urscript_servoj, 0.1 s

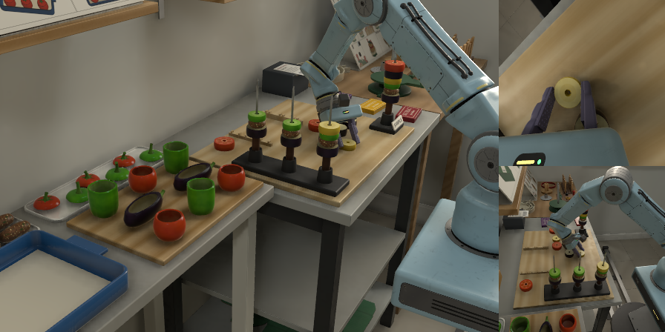R joints 19 50 -13 93 -17 92 -33, 458 -197 32, -52 32 -79, 52 85 1, 40. Torso joints 465. Camera -20 1098 636, 45 -78 -45, -86 -51 2
servoj([0.3309, 0.8663, -0.2312, 1.6195, -0.2895, 1.6050, -0.5807])
rq_move(113)
set_torso([0.465])

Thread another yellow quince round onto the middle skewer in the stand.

servoj([0.3230, 0.8345, -0.2328, 1.6152, -0.3155, 1.6543, -0.5834])
rq_move(115)
